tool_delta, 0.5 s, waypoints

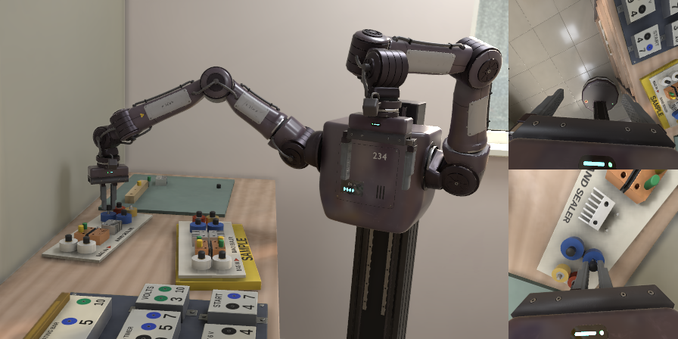R -415 497 1625, 0 100 0, -89 0 -46, 15. L 244 242 1050, 0 100 0, -86 0 51, 110. Base. Camera 560, 1 22 98, 100 -5 0

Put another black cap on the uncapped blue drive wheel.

R500500508500500500510 L499500501500500500500 B500500500
